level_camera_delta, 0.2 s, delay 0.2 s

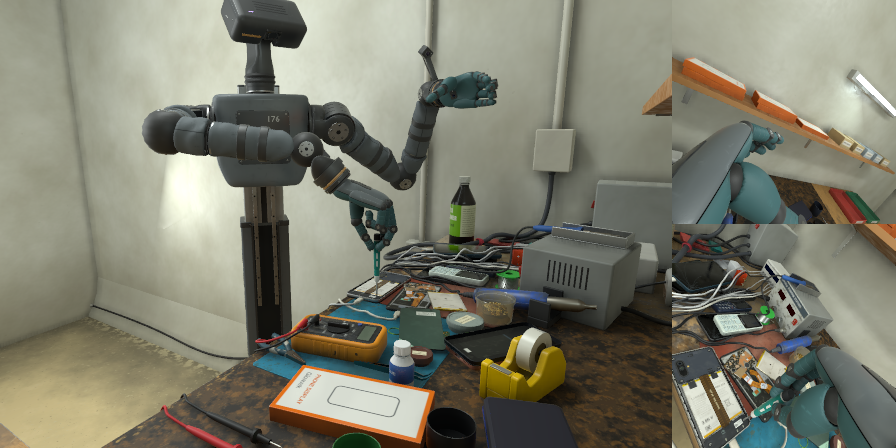R 74 220 813, 12 99 1, 99 -12 -4, 1, tips 14 38 124, 24 56 126, 6 53 125, -10 43 56, -22 42 51. L 250 -69 923, -39 24 -89, -87 23 44, 96, tips 15 12 123, 21 -106 124, 4 -106 125, -13 -107 122, -28 -104 102. Camera 342, 0 22 98, 100 1 0

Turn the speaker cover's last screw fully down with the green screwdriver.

R501501502500559500499t501507498i498494498m500497499r500500500l500499501 L500500500500500500500
